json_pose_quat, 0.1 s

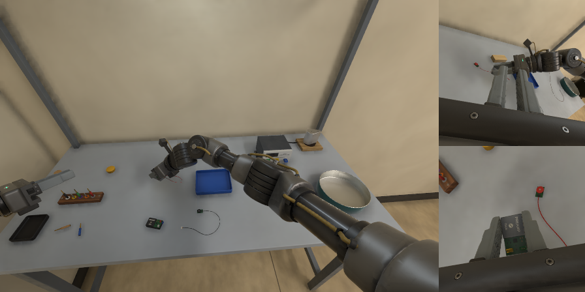R 681 160 69, 35 64 -68, 79 -59 -16, 29. L 530 338 261, 71 -67 -22, -57 -73 38, 14. Camera 134 -13 647, 75 -13 -65, -16 -99 0
{"right": {"position": [0.681, 0.160, 0.069], "rotation": [0.240, -0.833, -0.383, -0.318], "gripper": 0.029}, "left": {"position": [0.530, 0.338, 0.261], "rotation": [0.343, 0.769, -0.139, 0.521], "gripper": 0.014}}

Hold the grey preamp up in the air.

{"right": {"position": [0.690, 0.140, 0.078], "rotation": [0.270, -0.860, -0.311, -0.301], "gripper": 0.000}, "left": {"position": [0.546, 0.309, 0.245], "rotation": [0.367, 0.800, -0.087, 0.466]}}
